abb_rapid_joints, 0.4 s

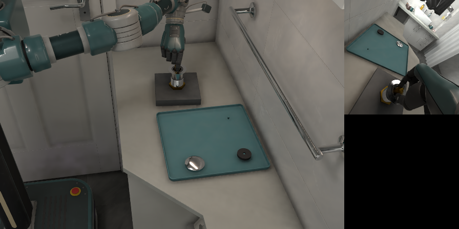R joints 95 -10 -105 49 91 -116 158, 571 70 118, 0 0 -100, -21 -98 0, 7, tips 13 32 124, 16 62 125, 7 45 63, -10 42 56, -22 41 51. Torso joints 629. Base. Camera 378 -1001 879, 12 73 -67, 99 -15 1
MoveAbsJ [95.4,-10.5,-104.7,49.1,91.0,-116.4,157.8], vmax, fine, tool0;
g_MoveTo 6.9;
Set_thumb [12.9,31.6,123.9];
Set_index [15.6,62.1,124.7];
Set_middle [6.9,45.0,62.9];
Set_ring [-10.1,42.5,56.1];
Set_little [-21.6,41.4,51.3];
Set_torso [629.1];
Set_base [0.0,0.0,0.0];

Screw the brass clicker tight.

MoveAbsJ [96.4,-3.8,-102.6,67.1,79.0,-110.7,141.8], vmax, fine, tool0;
g_MoveTo 12.2;
Set_thumb [12.7,28.3,123.9];
Set_index [15.6,64.8,124.9];
Set_middle [6.8,44.2,62.7];
Set_ring [-10.6,42.0,56.5];
Set_little [-21.2,41.4,51.3];
Set_base [0.0,-0.1,0.0];
